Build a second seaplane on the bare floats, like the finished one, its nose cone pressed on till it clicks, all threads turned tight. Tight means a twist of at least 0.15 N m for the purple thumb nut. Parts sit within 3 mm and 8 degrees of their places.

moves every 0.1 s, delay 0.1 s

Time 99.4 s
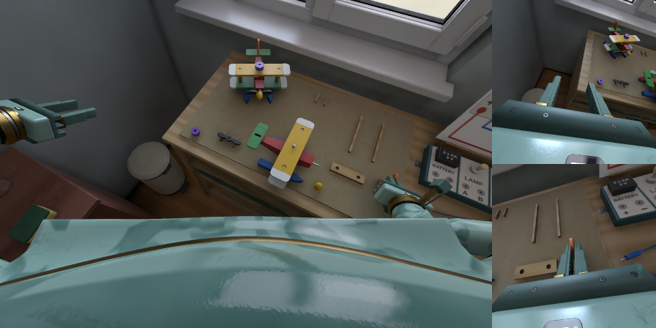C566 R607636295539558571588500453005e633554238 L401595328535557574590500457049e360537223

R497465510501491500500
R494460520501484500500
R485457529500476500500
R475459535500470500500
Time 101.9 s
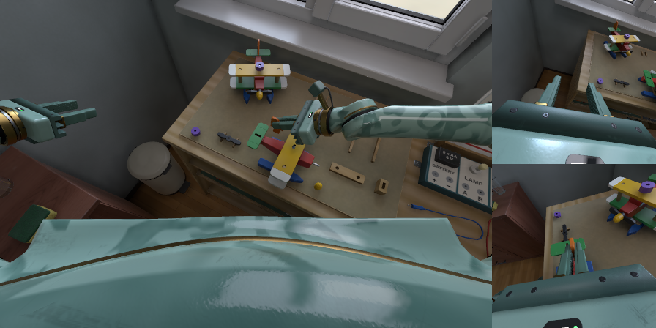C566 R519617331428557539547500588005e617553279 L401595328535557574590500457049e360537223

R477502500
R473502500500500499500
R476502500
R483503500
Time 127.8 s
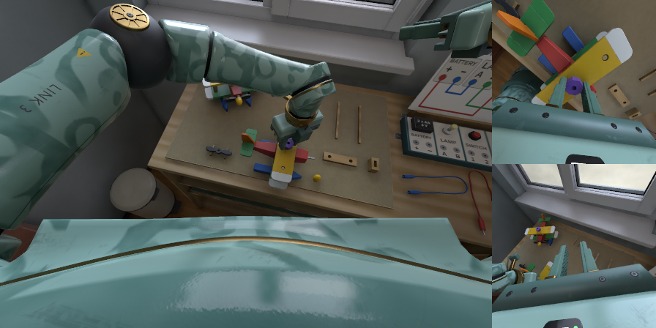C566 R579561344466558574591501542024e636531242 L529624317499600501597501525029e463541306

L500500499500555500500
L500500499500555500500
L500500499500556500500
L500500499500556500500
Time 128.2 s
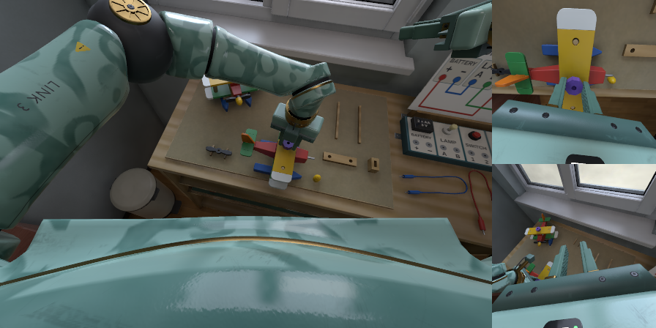C566 R579561344466558574591501542024e636531242 L529624317499600501585501447029e464539306

L500500499500556500500
L499500500500556500500
L499500500500555500500
L499500500500555501500
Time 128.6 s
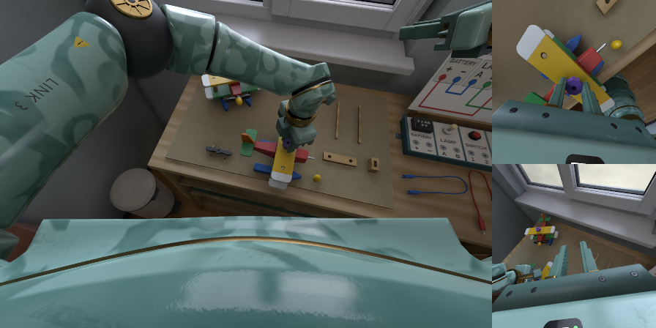C566 R579561344466557574591501542024e636531242 L529624317500600501519501402029e465537305

L499500500500556501500
L500500500500556500500
L500500500500555500500
L499500500500555500500e498505501
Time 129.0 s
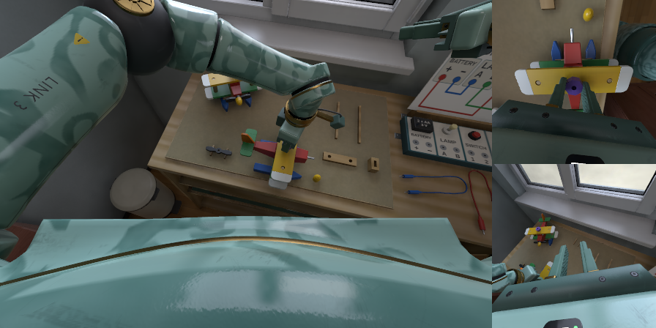C566 R579561344466557574591501542024e636531242 L529624317500600501441500419029e466535305

L499500500500556500500
L500500500500556500500
L500500500500556501500
L500500500500556501500
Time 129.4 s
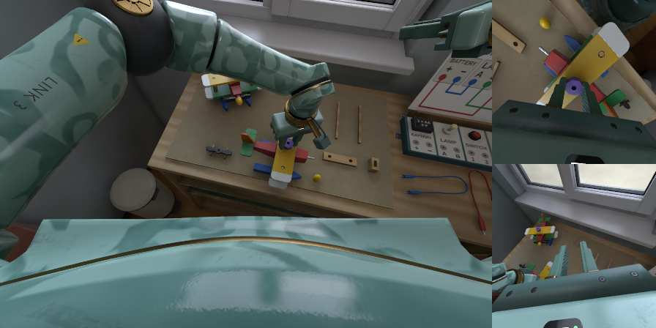C566 R579561344466557574591501542024e636531242 L529624317500600500401500488029e465536305

L500500500500555500500
L500500500500552500500
L500500500500540500500
L500500500500524500512
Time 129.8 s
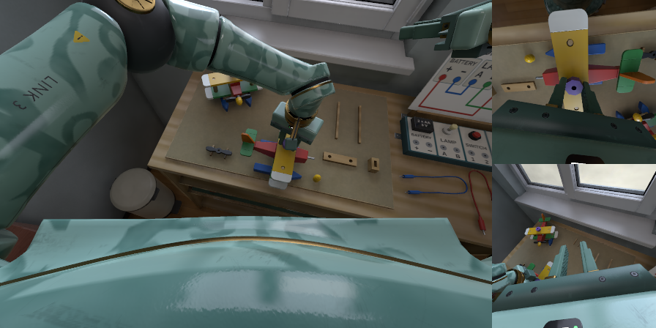C566 R579561344466557574591501542024e636531242 L529624317500600500416499555029e466534305

L500500500500511500500
L500499500500503500500
hold
L500499499500496500500
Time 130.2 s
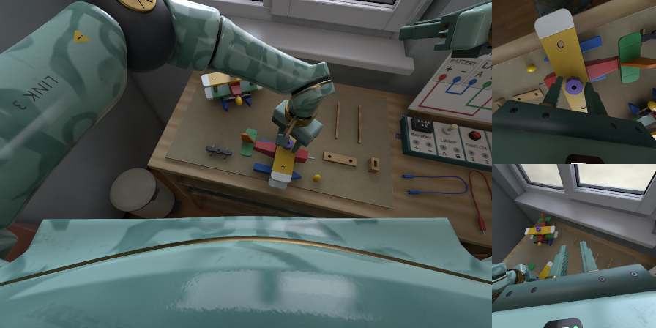C566 R579561344466558574591501542024e636531242 L529624317500600500431500572041e466534305

L500500499500477500500
L500500500500456500500e495509501
L499499500500446500500
L499500500500445500500e495508501
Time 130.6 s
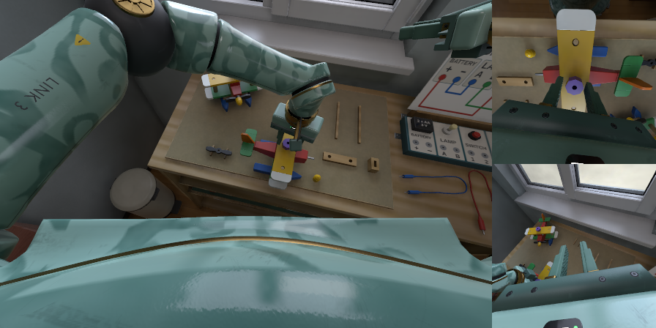C566 R579561344466557574591501542024e636531242 L529624317500600500407500537041e465536305

L499500500501443500500
L500500500501443500500
L500499499500444500500
L500499499500445500500e496508501
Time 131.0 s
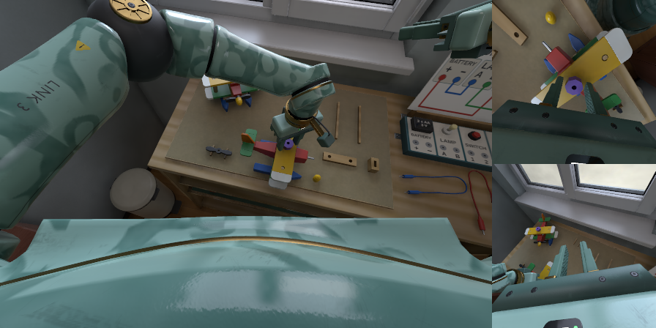C566 R579561344466558574591501542024e636531242 L529624317499600501410500456041e464538306

L500500500500445500500
L500500500500444500500
L500499500500444500500
L499500499501444500500
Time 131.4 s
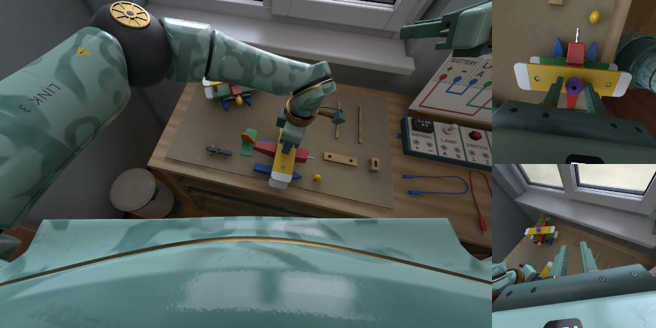C566 R579560344466558574591501542024e636531242 L529624317499600500461500408041e463541306

L499500499501444500500
L500500500501444500500
L500500500500444499500
L500499500500444499500
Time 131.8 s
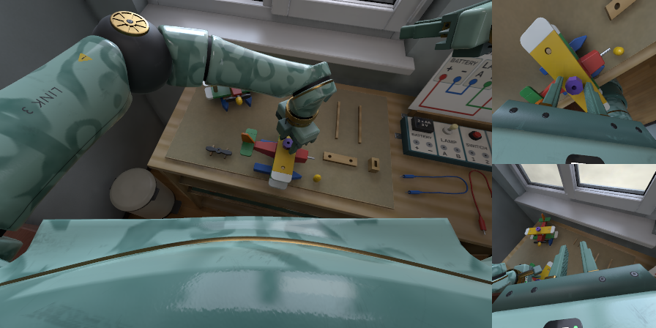C566 R579560344466558574591501542024e636531242 L529624317499600501551501414041e462543306

L499500499500444500500e496512498
L500500499500443500500
L500500499500443500500
L500500500500444500500
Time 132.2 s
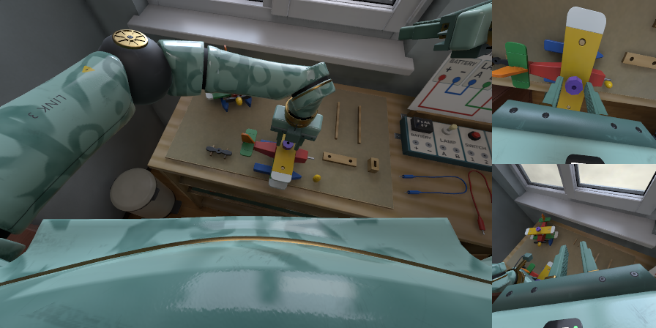C566 R579561345466557574591501542024e636531242 L529624317500600500595500469041e460549305

L499500500500444500500
L499500500500444500500
L500499499500444500500
L500500499500445501500
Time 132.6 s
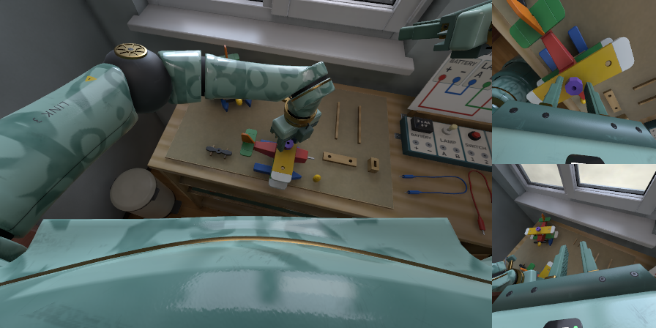C566 R579561344466558574591501542024e636531242 L529624317500600500581500558041e459553305

L500500500500444501500
L500500500501447500500
L500500499501460500500
L500499499500475500500
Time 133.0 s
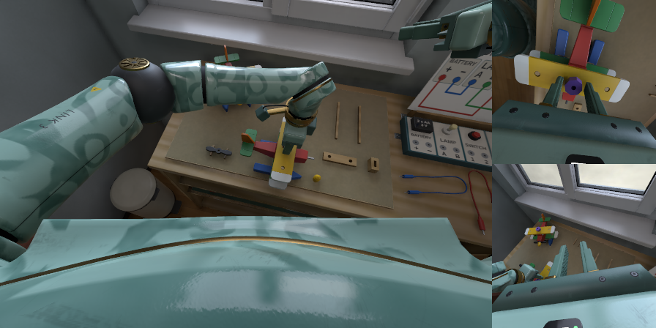C566 R579561344466558574591501542024e636531242 L529624317499600501516499599041e459557303

L500499500500489500500
hold
hold
L499500499500500500485
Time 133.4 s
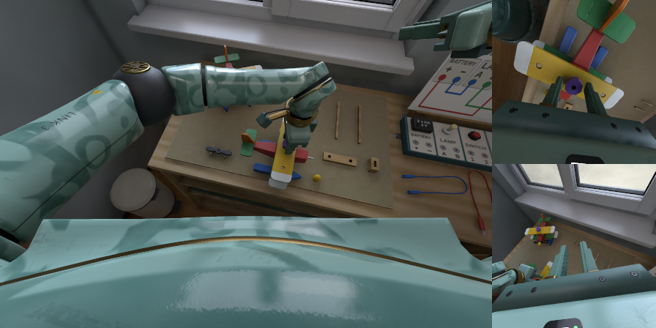C566 R579561344466557574591501542024e636531242 L529624317499600501501499600041e459558303

hold
hold
hold
L500500500500504500495
L500500500500523500500
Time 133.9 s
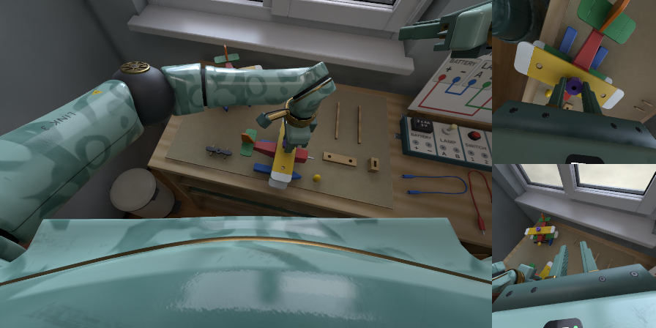C566 R579561344466557574591501542024e636531242 L529624317499600501501499600029e459558303

L500500500500543500500
L500500500500552500500
L500500500500554500500
L500500500500555500500
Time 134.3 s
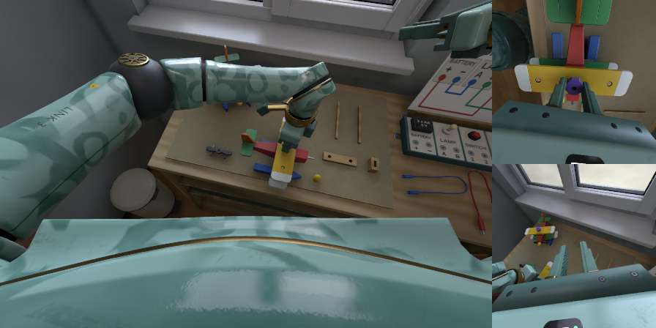C566 R579561345466557574591501542024e636531242 L529624317500600501550500586029e459555304

L500500500500554500500
L500500500500554500500
L499500500500555500500
L499500500500555500500
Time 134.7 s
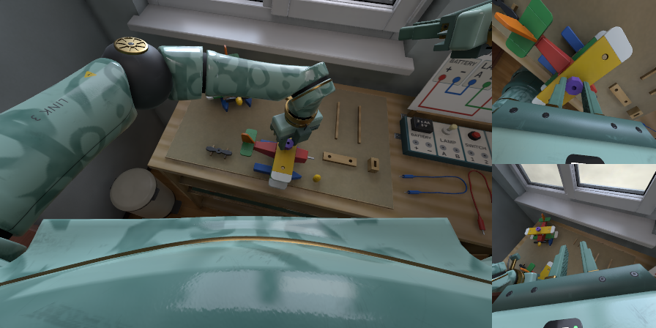C566 R579561344466557574591501542024e636531242 L529624317500600500597500524029e460550305

L499500500500554500500
L499500500500555500500
L499500500500554500500
L499500500500555500500
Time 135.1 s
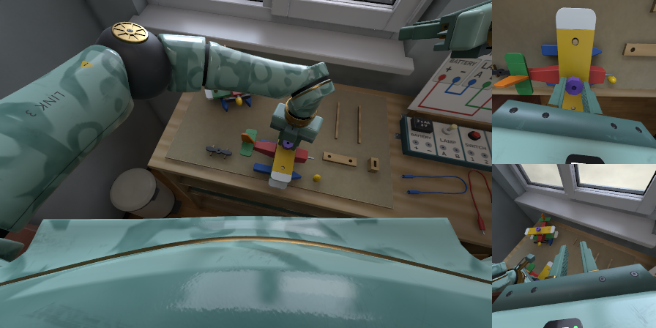C566 R579561344466557574591501542024e636531242 L529624317500600500584500446029e461546306

L499500500500554500500
L499500500500554500500
L499500500500555500500
L499500500501555500500
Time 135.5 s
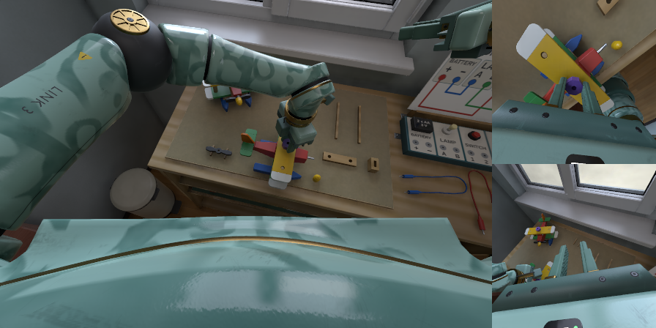C566 R579561345466557574591501542024e636531242 L529624317500600500520500402029e462542306

L499500500501554500500
L499500500500555501500
L499500500500555501500
L499500500500554500500
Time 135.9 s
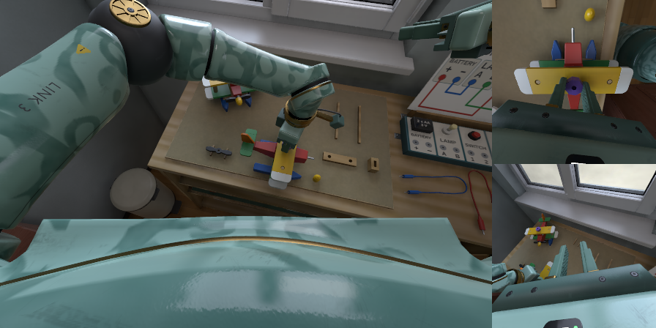C566 R579561344466557574591501542024e636531242 L529625317499600501443500418029e464539306

L499500500500554500500
L499500500500555500500
L500500500500554501500
L500500500500555501500
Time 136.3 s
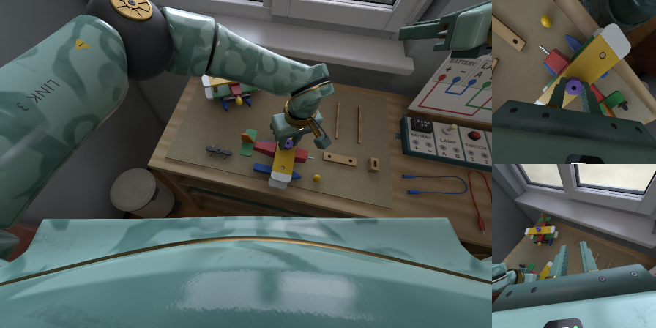C566 R579561344466557574591501542024e636531242 L529625317500600501401500483029e465537305

L500500500500552500500
L500500500500540500500
L500500500500524500512
L500500500500511500500
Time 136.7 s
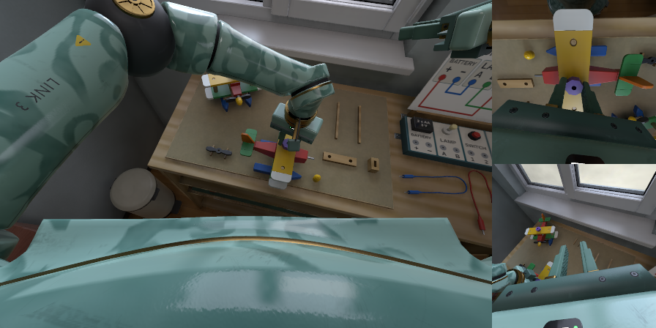C566 R579561345466557574591501542024e636531242 L529625317499600501415499553029e466536305

hold
hold
L499499500500496500500
L499499500500477500500
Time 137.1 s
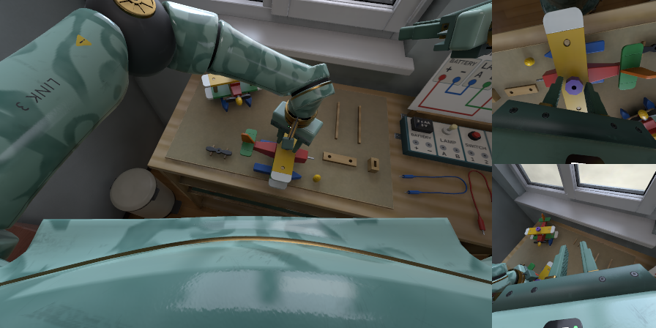C566 R579561344466557574591501542024e636531242 L529625317499600500421499561041e466536305

L500499500500456500500e497505501
L500500499500446500500
L500500499500444500500
L500499500501444500500
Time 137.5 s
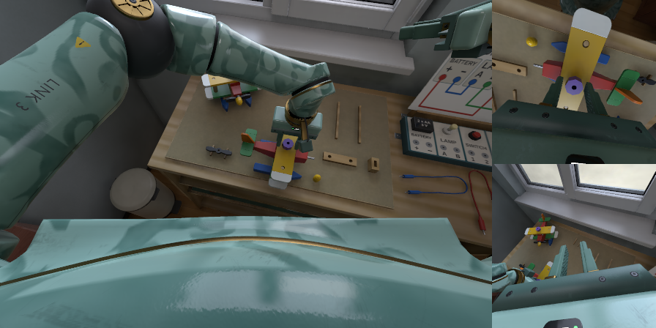C566 R579561344466558574591501542024e636531242 L529624317499600500402499522041e465537305

L500499500501444500500
L499500499500444500500
L499500500500444500500
L500500500501444499500
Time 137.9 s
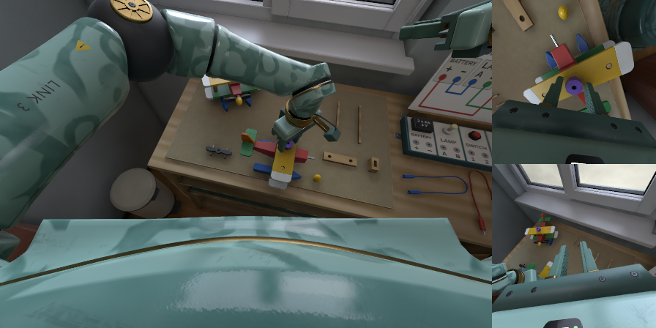C566 R579560344466557574591501542024e636531242 L529624317499600500424500435041e464538306

L500499500501445499500e495509501
L500500499500445500500
L500500499500444500500
L500500500500443500500
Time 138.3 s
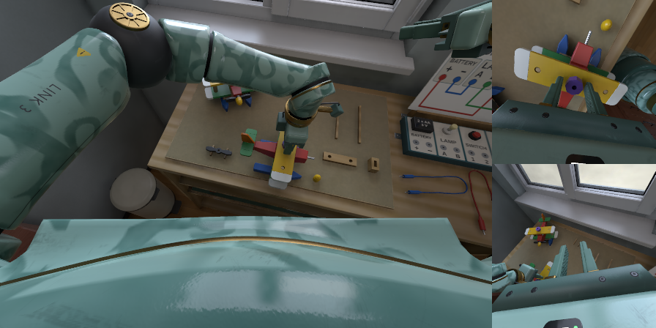C566 R579561344466557574591501542024e636531242 L529624317499600501496501400041e463542306

L499499500500444500500
L499500500500444500500
L500500499501445500500
L500500499501444500500
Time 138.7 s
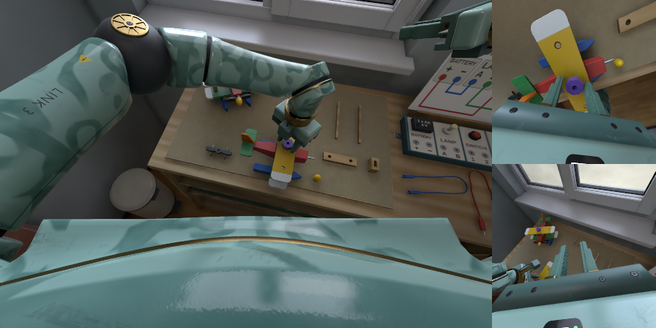C566 R579561344466558574591501542024e636531242 L529624317499600500571501430041e462545306

L500499499500444500500
L500500500500444500500
L500500500501445500500e497512498
L499500500501444500500
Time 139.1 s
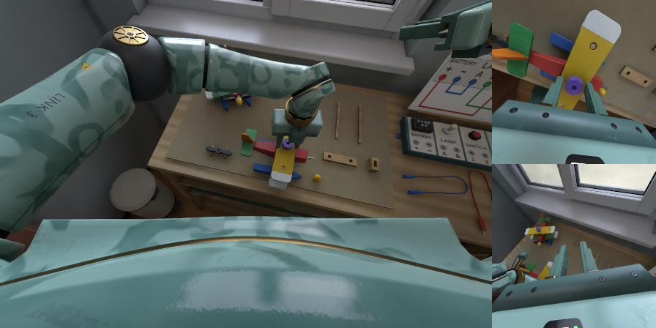C566 R579561344466558574591501542024e636531242 L529624317499600500600501505041e461548305

L499499499500444500500
L500500499500444500500
L501500500500444500500
L500500500500444500500
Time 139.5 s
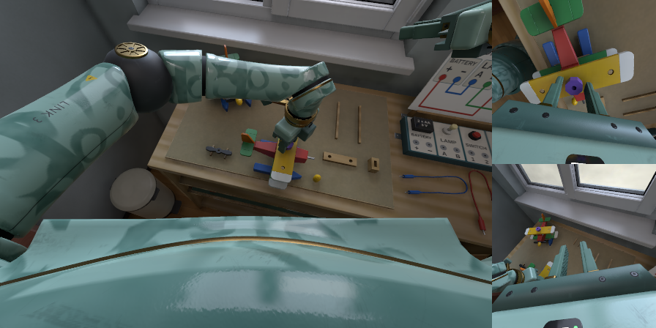C566 R579561344466558574591501542024e636531242 L529624317499600500564500577041e459553304

L499500499501447500500
L499499499501461500500
L500499499500476500500
L500500500500489500500
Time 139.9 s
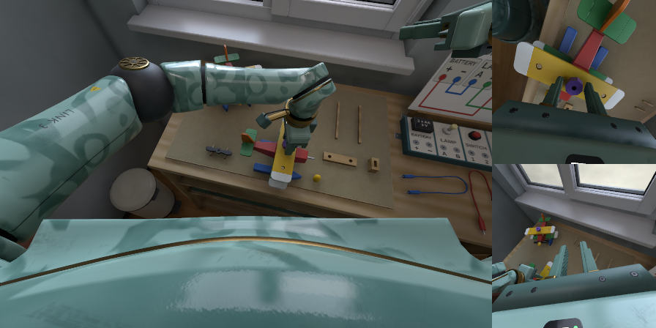C566 R579561344466558574591501542024e636531242 L529624317499600501496499600041e459557303

hold
hold
hold
L500499500500500500485
hold
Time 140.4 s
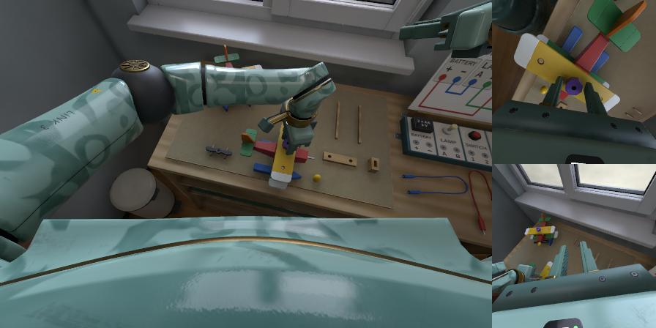C566 R579561344466557574591501542024e636531242 L529624317499600501487499599041e459558303

hold
hold
L500500499500513500495
L500500499500535500500
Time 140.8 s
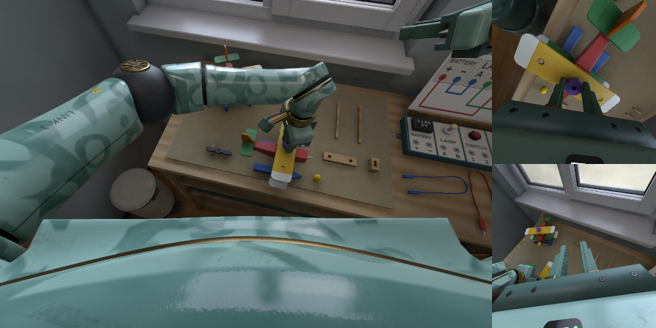C566 R579561344466557574591501542024e636531242 L529624317499600501486499599030e459558303

L500500500500550500500
L500500499500555500500
L500500499500556500500
L500500499500556500500
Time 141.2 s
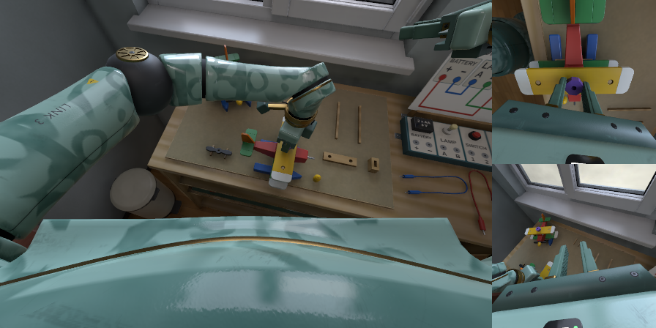C566 R579561344466557574591501542024e636531242 L529624317500600501548499588029e459554304

L500500499500557501500
L500500499500556501500
L499500499499556500500
L499500499499556500500
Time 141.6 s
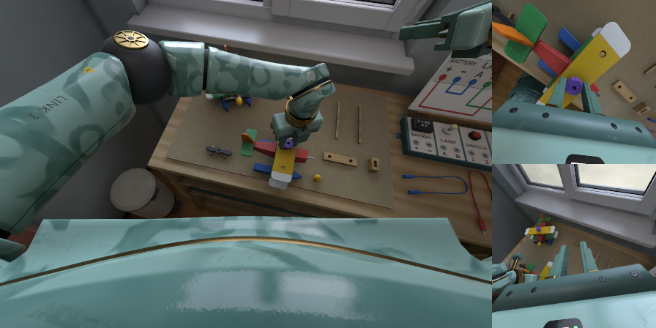C566 R579561344466558574591501542024e636531242 L529624317500600501599500514029e460549305

L499500499500556501500
L499500500500557500500
L499500500500556500500e502495500
L499500500500557500500
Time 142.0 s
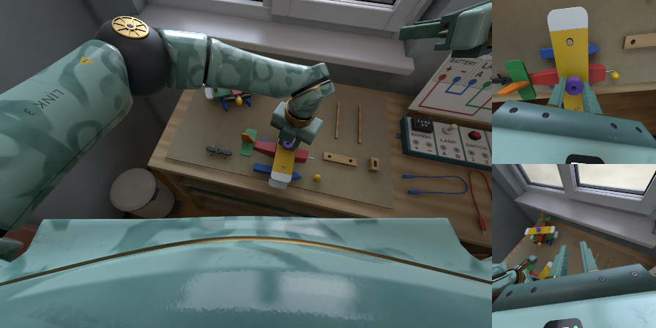C566 R579561344466557574591501542024e636531242 L529625317500600500577500436029e461545306

L499500500500556500500
L499500500500556500500
L499500500500556500500
L499500500500556500500
